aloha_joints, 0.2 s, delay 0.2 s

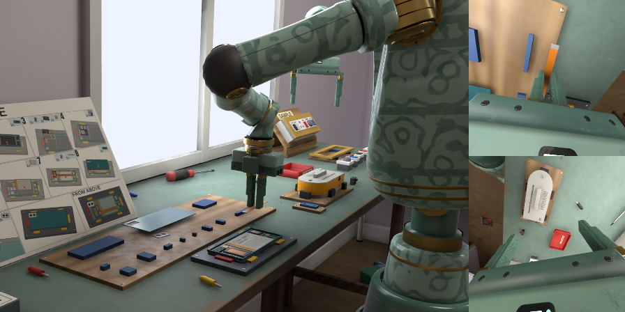R joints 118 48 -118 126 -110 86 -70, 384 -199 256, 0 1 -100, 88 48 0, 110. L joints 71 37 -103 110 -145 86 -33, 370 147 47, 0 0 -100, -100 -3 0, 11. Torso joints 346. Camera -214 1259 415, 49 -85 -20, -86 -51 5
[1.244, 0.653, -1.794, 1.926, -2.527, 1.495, -0.573, 0.10, 2.063, 0.837, -2.054, 2.198, -1.912, 1.500, -1.223, 1.00, 0.346]

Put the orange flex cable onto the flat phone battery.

[1.249, 0.960, -1.847, 2.166, -2.581, 1.442, -0.614, 0.09, 2.064, 0.837, -2.054, 2.197, -1.912, 1.500, -1.223, 1.00, 0.346]
